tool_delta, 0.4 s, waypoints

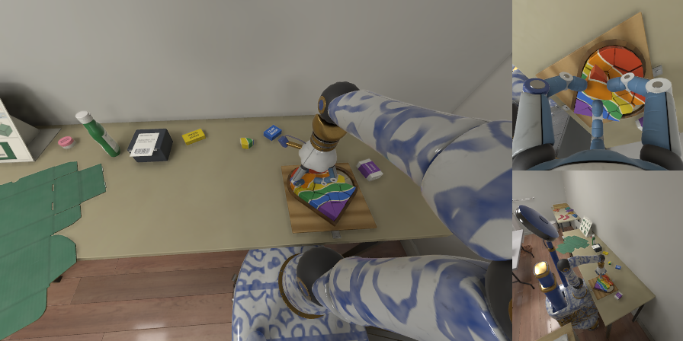R 150 459 304, -1 100 0, 81 1 58, 33, tips 0 -25 132, 21 11 132, -21 12 132. Base. Camera 535, 0 81 59, 100 0 0

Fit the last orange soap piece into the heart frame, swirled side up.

R480610503498500568485t500506496i491495494m510494494 B500500500
